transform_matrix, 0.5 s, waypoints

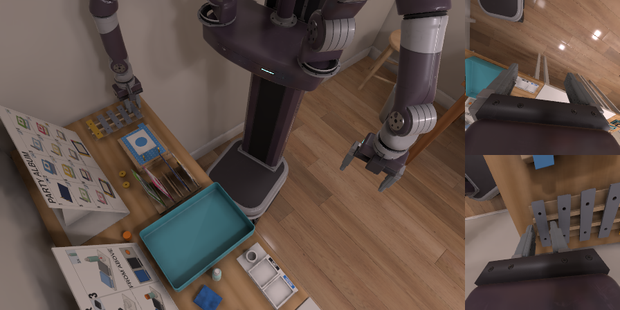R 339 -396 837, 0 0 -100, 95 -31 0, 32. L 302 453 1110, 0 0 -100, 0 100 0, 94. Base. Camera 828 361 1765, -48 -27 -83, -56 82 6
right matrix: 0.313 0.950 0.000 0.339 0.950 -0.313 0.000 -0.396 0.000 0.000 -1.000 0.837; gripper: 0.032
left matrix: -1.000 0.000 -0.002 0.302 0.000 1.000 -0.001 0.453 0.002 -0.001 -1.000 1.110; gripper: 0.094
base: 0.000 0.000 0.000

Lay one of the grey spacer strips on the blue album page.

right matrix: 0.317 0.948 -0.003 0.339 0.948 -0.317 0.001 -0.396 0.000 -0.003 -1.000 0.825
left matrix: -1.000 0.000 -0.001 0.302 0.000 1.000 -0.001 0.453 0.001 -0.001 -1.000 1.110
